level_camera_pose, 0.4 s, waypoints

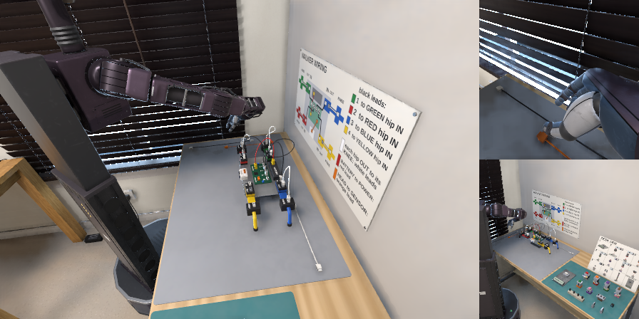R -94 532 987, -57 80 -21, -35 0 94, 17, tips 12 19 105, 13 60 105, 6 36 62, -9 34 55, -18 32 50. Base. Camera 646, -5 60 80, 100 8 0
R476633497443580479465500594017t500500500i500500500m500500500r500500500l500500500 B500500500

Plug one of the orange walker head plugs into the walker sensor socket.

R476654496442579479467500594016r500500499l500501500
